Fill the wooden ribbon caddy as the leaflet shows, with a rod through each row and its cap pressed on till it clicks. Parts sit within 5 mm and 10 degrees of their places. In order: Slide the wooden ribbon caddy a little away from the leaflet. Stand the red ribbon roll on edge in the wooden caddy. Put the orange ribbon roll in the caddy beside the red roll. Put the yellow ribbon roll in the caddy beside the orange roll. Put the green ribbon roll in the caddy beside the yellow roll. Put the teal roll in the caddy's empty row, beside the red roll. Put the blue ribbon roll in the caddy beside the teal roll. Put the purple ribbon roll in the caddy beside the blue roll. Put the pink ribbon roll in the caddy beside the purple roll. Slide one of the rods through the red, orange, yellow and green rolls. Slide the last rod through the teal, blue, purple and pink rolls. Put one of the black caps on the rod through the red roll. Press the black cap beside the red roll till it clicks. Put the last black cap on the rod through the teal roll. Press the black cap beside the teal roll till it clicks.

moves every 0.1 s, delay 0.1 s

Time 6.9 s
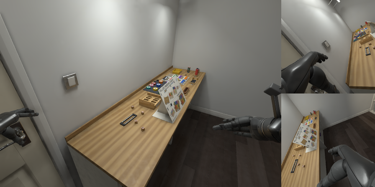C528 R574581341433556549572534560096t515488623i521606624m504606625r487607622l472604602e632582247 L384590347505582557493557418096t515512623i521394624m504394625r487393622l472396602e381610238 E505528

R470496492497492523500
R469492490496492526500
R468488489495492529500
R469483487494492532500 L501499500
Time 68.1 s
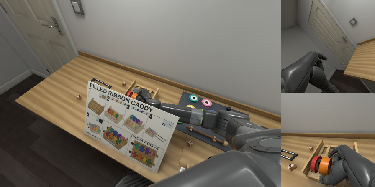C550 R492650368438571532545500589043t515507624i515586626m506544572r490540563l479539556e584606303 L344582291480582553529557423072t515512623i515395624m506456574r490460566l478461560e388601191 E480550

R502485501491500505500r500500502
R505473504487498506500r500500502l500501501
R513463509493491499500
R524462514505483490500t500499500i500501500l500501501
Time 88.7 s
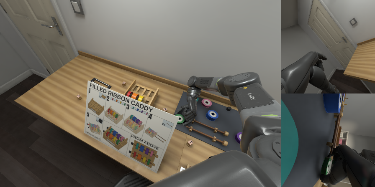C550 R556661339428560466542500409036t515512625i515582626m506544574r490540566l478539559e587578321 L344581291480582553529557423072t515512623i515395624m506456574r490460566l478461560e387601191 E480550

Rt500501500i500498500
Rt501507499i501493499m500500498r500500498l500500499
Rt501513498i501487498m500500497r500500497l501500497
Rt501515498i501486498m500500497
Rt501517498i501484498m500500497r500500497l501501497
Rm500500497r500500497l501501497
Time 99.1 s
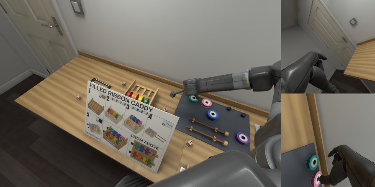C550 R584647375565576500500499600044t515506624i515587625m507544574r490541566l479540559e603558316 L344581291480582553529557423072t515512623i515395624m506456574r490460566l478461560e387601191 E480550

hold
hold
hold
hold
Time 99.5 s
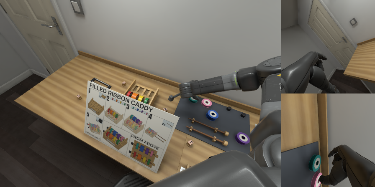C550 R585649376568573500499500600044t515506624i515587625m507544574r490541566l479540559e601560318 L344581291480582553528557423072t515512623i515395624m506456574r490460566l478461560e387601191 E480550

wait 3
R499499500
hold
hold
R500500500
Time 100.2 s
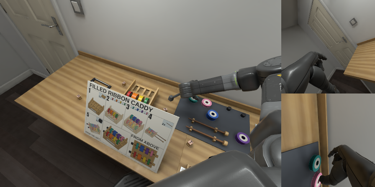C550 R584649375568573501499500600044t515506624i515587625m507544574r490541566l479540559e600559318 L344581291480582553528557423072t515512623i515395624m506456574r490460566l478461560e387601191 E480550

hold
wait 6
R500508500
R500516500
R500522500e494517501
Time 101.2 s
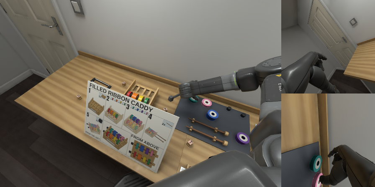C550 R584652376568573500499500600044t515506624i515587625m507544574r490541566l479540559e599561319 L344581291480582553528557423072t515512623i515395624m506456574r490460566l478461560e387601191 E480550

R500522500
R501518500
R500513500t500502500i500498500
R500507500t500504500i500495500
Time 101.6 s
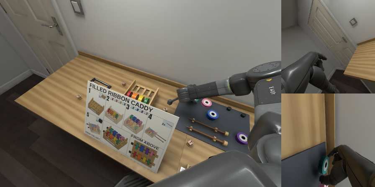C550 R584659375568573500499500600044t515507624i515587625m507544574r490541566l479540559e597566319 L344581291480582553528557423072t515512623i515395624m506456574r490460566l478461560e387601191 E480550

R500504500
Rt500504500i500495500
R500501500t500504500i500495500
Ri500495500
Rt500501500i500498500
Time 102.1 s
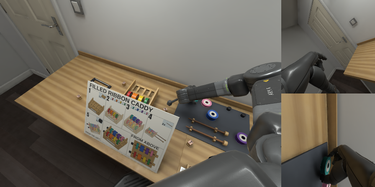C550 R584660376568573501499500600037t514511624i515581626m507544574r490541566l479540559e597567319 L344581291480582553529557423072t515512623i515395624m506456574r490460566l478461560e387601191 E480550

Rt501507499i501492499m500500499r500500498l500500499
Rt502513499i502487499m500500497r500500497l500500497
Rt502515498i502485498
Rt502516498i502484498m500500497r500500497l501500497
Rt501516499i501484498m500500497r500500497
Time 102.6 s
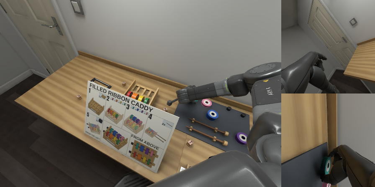C550 R584660376568573501499500600034t515513624i515579625m507544571r490540563l479540556e597567319 L344581291480582553529557423072t515512623i515395624m506456574r490460566l478461560e387601191 E480550

Ri501483498m500500497l501501498
Rm500500497r500500497l500500498
hold
R500498500t502516498m500500497r500501497l500500498
R500486500501500501500
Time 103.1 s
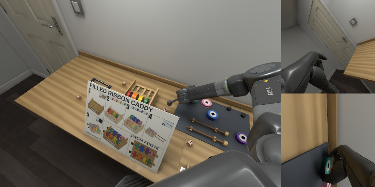C550 R584660376568573500499500600034t514513625i514579625m507544566r490540559l479540553e597567319 L344581291480582553529557423072t515512623i515395624m506456574r490460566l478461560e387601191 E480550

R497471500502502504500m500500497r500501498l500501498
R485455499504505514500
R469448499505508524500m500501498r499501499l500501499
R452452500507509529500e516480490
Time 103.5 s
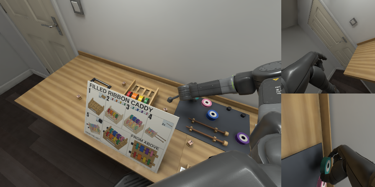C550 R581650375560580501503497600034t515513625i514579625m507544564r490541557l479541551e604561315 L344581291480582553528557423072t515512623i515395624m506456574r490460566l478461560e387601191 E480550

R441461502507509529500e502488500
R434472505506508527500t500516498r500501499e491493509
R431478509506507526500
R430483511506506526500
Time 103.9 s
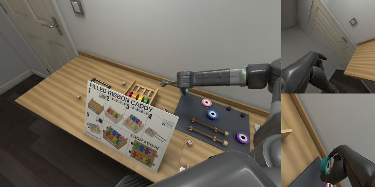C550 R558637377528596503516492598034t515513625i514579625m507545563r490542556l478541551e602557317 L344581291480582553528557423072t515512623i515395624m506456574r490460566l478461560e387601191 E480550

R431487512505506525500
R432491514505506525500e473507518
R430494515505506525500
R431500516506506525500
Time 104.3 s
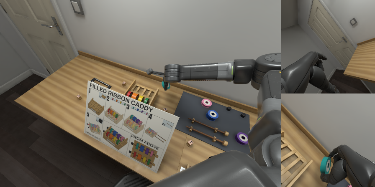C550 R530632381496600509526492596034t514513625i514579625m507545563r490543556l478541551e593560323 L344581291480582553529557423072t515512623i515395624m506456574r490460566l478461560e387601191 E480550

R431505517506506525500
R434513518506507526500e463526512
R440520517506508526500e463530508
R454527513505508523500e469531503
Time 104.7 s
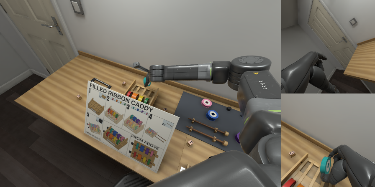C550 R504635388466592517536496593034t514513625i514579625m507545563r490543556l478541551e579569328 L344581291480582553529557423072t515512623i515395624m506456574r490460566l478461560e388601191 E480550

R470527509504507518500
R486520505
R497508502502502504500
R502501500501500501500
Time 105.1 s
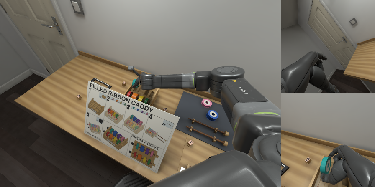C550 R492643391450583524544501590034t514513625i514579625m507545563r490543556l478541551e573577327 L344582291480582553529557423072t515512623i515395624m506456574r490460566l478461560e388601191 E480550

R502499499
hold
hold
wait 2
R502499500
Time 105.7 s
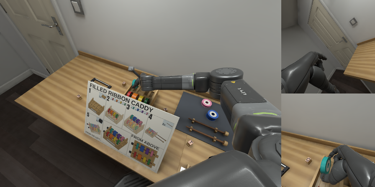C550 R492643391449583524544500590034t514513625i514579625m507545563r490543556l478541551e574577327 L344581291480582553529557423072t515512623i515395624m506456574r490460566l478461560e388601191 E480550

hold
R502498500
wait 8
R501500500
R501503500
R500507500501501501500
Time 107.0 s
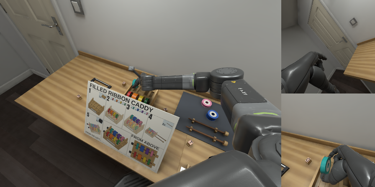C550 R492643392449583524544500590034t514513625i514579625m507545563r490543556l478541551e574577327 L344581291480582553529557423072t515512623i515395624m506456574r490460566l478461560e388601191 E480550

R500509499
R500509499
R498506501500500501500
R496503502
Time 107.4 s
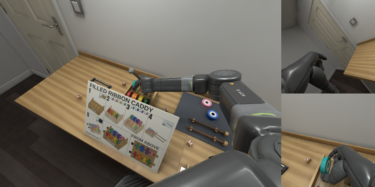C550 R492647392449582526544500590034t514513625i514579625m507545563r490543556l478541551e573580327 L344581291480582553529557423072t515512623i515395624m506456574r490460566l478461560e388601191 E480550

R497502502
R501504500501500501500
R505506499503500505500
R507507497506500511500
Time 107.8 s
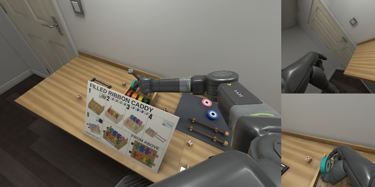C550 R491648392448581526544500590034t514513625i514579625m507545563r490543556l478541551e572581326 L344582291480582553529557423072t515512623i515395624m506456574r490460566l478461560e388601191 E480550

R508506497507500515500
R507506496507500515500
R505503498505500510500
hold
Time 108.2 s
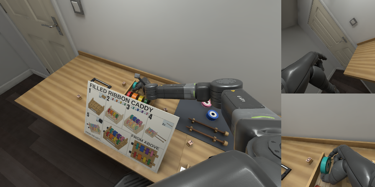C550 R493650391435569532544500590034t514513625i514579625m507545563r490543556l478541551e578588321 L344581291480582553529557423072t515512623i515395624m506456574r490460566l478461560e387601191 E480550

hold
hold
hold
hold
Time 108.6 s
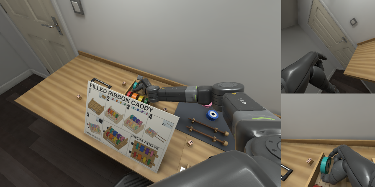C550 R493650391434567533544500590034t514513625i514579625m507545563r490543556l478541551e578588321 L344581291480582553529557423072t515512623i515395624m506456574r490460566l478461560e388601191 E480550

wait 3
Rt500512499i502488499
Rt500504500i501496500
Rt500499500i500501500e501505497
Rt500499500
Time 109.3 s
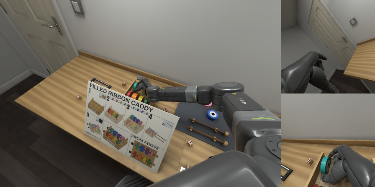C550 R493650391434567533544500590036t514512625i515580626m507545563r490543556l478541551e578588321 L344581291480582553529557423072t515512623i515395624m506456574r490460566l478461560e388601191 E480550

Rt500498500i499501500
Ri500502500
Rt501495500i500506500m500499502r500499501l500499501
Rt501496500m500499505r500497503l501498503
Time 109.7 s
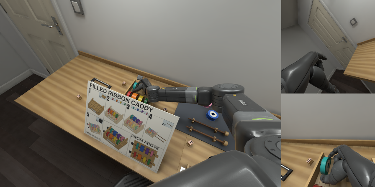C550 R493650391434567533544500590040t514509625i514583626m507545563r490542556l478541551e578589320 L344581291480582553529557423072t515512623i515395624m506456574r490460566l478461560e387601191 E480550

Rt501498500i500503500m500498507r500498506l500498505
Rt501501500i501500500m500499507r500499504
Rm500500506r500500503l500500502
Rr500500502l501500502
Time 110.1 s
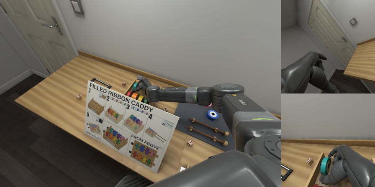C550 R493650391434567533544500590042t515508625i515586626m507543572r490540562l478539556e578589320 L344581291480582553529557423072t515512623i515395624m506456574r490460566l478461560e387601191 E480550

Rm500501502r500500502
Rr500500502
R501497499m500500501r500500502l500500502e502503497
R502486499r500500502
R504474498499500499500r500500502l500500502
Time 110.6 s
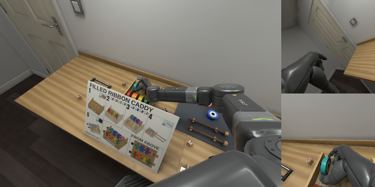C550 R493649391434567533544500590042t515508625i515586626m507544574r490540565l478539559e579589319 L344581291480582553529557423072t515512623i515395624m506456574r490460566l478461560e388601191 E480550

R516463495497501492500
R529462488493501484500t500498500i500501500
R546472481490501478500e530461503
R557485475489501477500e533464497
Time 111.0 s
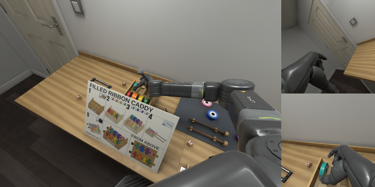C550 R500638388443577530545499589043t515507625i515586626m507544574r490540566l478539560e587579321 L344581291480582553529557423072t515512623i515395624m506456574r490460566l478461560e388601191 E480550

R564497473488501477500
R566501472488501478500
R565503473488501478500
R564504474489501478500
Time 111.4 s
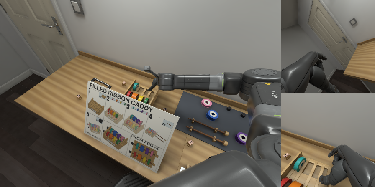C550 R524636378468593518546498589044t515506625i515587626m507544574r490540566l478539560e599569317 L344581291480582553529557423072t515512623i515395624m506456574r490460566l478461560e387601191 E480550

R564506473488502478500
R564506473488502478500e522483485
R565505473488502478500
R565504474488501478500
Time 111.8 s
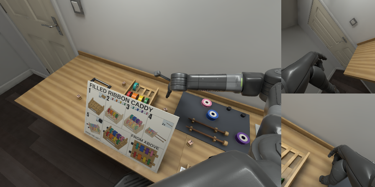C550 R548638368495600505547498588044t515506625i515587626m507544574r490540566l478539560e608563311 L344581291480582553528557423072t515512623i515395624m506456574r490460566l478461560e387601191 E480550

R563505473487501478500
R563505473487501478500
R562505473487502478500
R563506474487502478500
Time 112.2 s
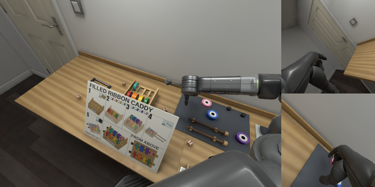C550 R576640356526596487548499587044t515506625i515587626m507544574r490540566l478539560e614561305 L344581291480582553528557423072t515512623i515395624m506456574r490460566l478461560e387601191 E480550

R561509474486501478500
R558512475486500477500
R546517480487500478500
R531520487489500482500
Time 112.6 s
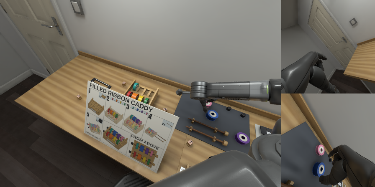C550 R599644346552581471549500587044t515506625i515587626m507544574r490540566l478539560e616561301 L344581291480582553528557423072t515512623i515395624m506456574r490460566l478461560e387601191 E480550

R515515494493500489500
hold
hold
hold
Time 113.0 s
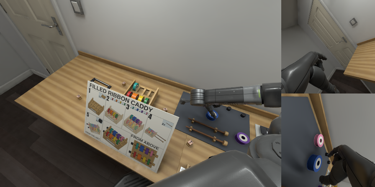C550 R603648344559573466549500587044t515506625i515587626m507544574r490540566l478539560e614564303 L344581291480582553528557423072t515512623i515395624m506456574r490460566l478461560e387601191 E480550

hold
hold
R499500501
R498501501
hold
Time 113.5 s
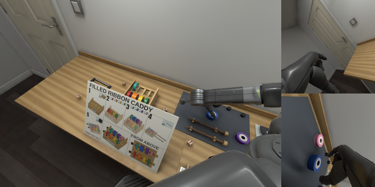C550 R603648344559573467549500587044t515506625i515587626m507544574r490540566l478539560e614564304 L344581291480582553528557423072t515512623i515395624m506456574r490460566l478461560e387601191 E480550

hold
hold
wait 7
R500507501
R500516501e493505507
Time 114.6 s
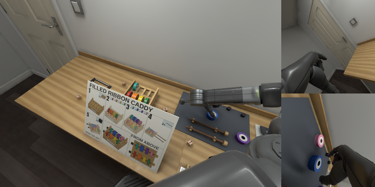C550 R603650345559573467549500587044t515506625i515587626m507544574r490540566l478539560e614564304 L344581291480582553528557423072t515512623i515395624m506456574r490460566l478461560e387601191 E480550

R500522501
R499521501
R500517500
R500513500t500501500i500498500
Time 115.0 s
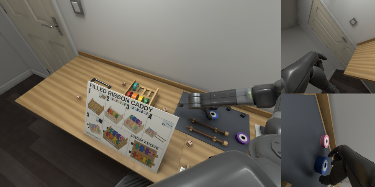C550 R602657345559573466549500587044t515506625i515587626m507544574r490540566l478539560e611567306 L344581291480582553528557423072t515512623i515395624m506456574r490460566l478461560e387601191 E480550

R500508500t500504500i500496500
hold
R499502500i500496500
Rt500503500i500496500
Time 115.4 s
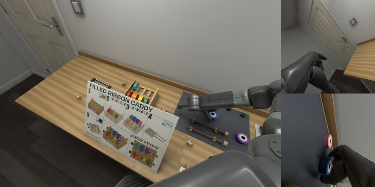C550 R602659345559573467549500587039t515510625i515583626m507544574r490540566l478539560e610569307 L344581291480582553528557423072t515512623i515395624m506456574r490460566l478461560e387601191 E480550

Rt500503500i500496500
Rt500503500i500495500
Rt500501500i500498500
Rt500507499i500492499m500500498r500500498l501500498
Rt501513499i501487498m500500497r500500497
Rt501515499i501486498m500500497l501500497
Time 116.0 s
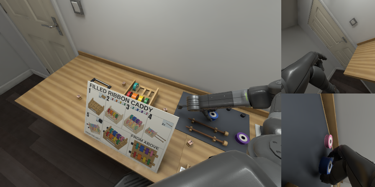C550 R602659345559573467549500587034t515512624i515578625m507544572r490540564l479539558e610569307 L344581291480582553528557423072t515512623i515395624m506456574r490460566l478461560e387601191 E480550

Rt501517498i502484498m500500497r500500497l501500497
Rm500500497r500500497
Rm500500497r500500497l500500498
Ri501484497m500500497r500500497l500500498
R500496500
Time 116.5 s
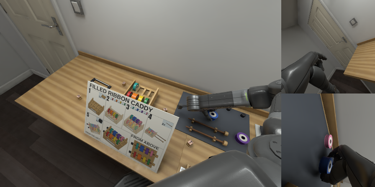C550 R602659345559573467549500587033t515513624i515578625m507544567r490540560l479539554e610569307 L344581291480582553528557423072t515512623i515395624m506456574r490460566l478461560e387601191 E480550

R499484501501500501500m500500497r500501497l500501498
R494471504503500504500
R477465512507500512500t500516498m500500497l500501498
R459465520511500519500
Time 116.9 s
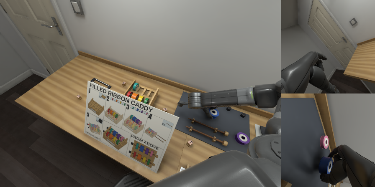C550 R599651346555578470549500587033t515513624i515578625m507544565r490541557l479540552e613565305 L344581291480582553528557423072t515512623i515395624m506456574r490460566l478461560e387601191 E480550

R445471527512499522500m500501498r499501499l500501499
R440476530512499521500e493495510
R437480532512499521500e488498515
R437481531512499520500r500502499l500501499e485500517
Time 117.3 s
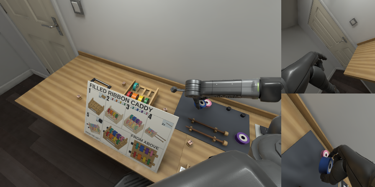C550 R577642357531594483548499588033t515513624i515578625m507545563r490541557l478541551e612562307 L344581291480582553528557423072t515512623i515395624m506456574r490460566l478461560e387601191 E480550

R436481530512499521500e483503517
R437481528511499521500e482503517
R437482527511499521500
R437483526512499521500
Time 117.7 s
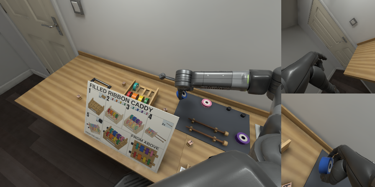C550 R549635370502600500547499588033t515513624i515578625m507545563r490543556l478542551e605563313 L344581291480582553528557423072t515512623i515395624m506456574r490460566l478461560e387601191 E480550

R435486525512499522500
R435489525512498522500
R434495524512498523500e475514515
R435503523512498523500e473518514
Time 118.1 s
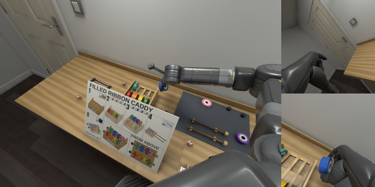C550 R527631378477597513546499589033t515513624i515578625m507545563r490543556l478542551e597567319 L344581291480582553529557423072t515512623i515395624m506456574r490460566l478461560e387601191 E480550

R437515521512498523500e471525511
R443524519511498522500e470531507
R458530514508499518500e476530502
R473529510506499514500e482526499
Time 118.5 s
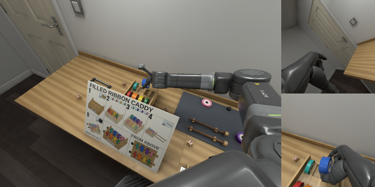C550 R504638386452584524544500590033t515513624i515578625m507545563r490543556l478542551e586577322 L344581291480582553529557423072t515512623i515395624m506456574r490460566l478461560e388601191 E480550

R488520504
R497509501
R502501500
hold
